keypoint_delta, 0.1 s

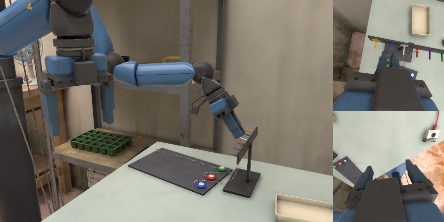R -158 175 525, 0 100 0, -79 0 -61, 94. L 226 337 889, 51 82 -26, -46 0 -89, 14. Camera 478, 0 28 96, 100 1 0

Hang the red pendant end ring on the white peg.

L489498501507501513494501487
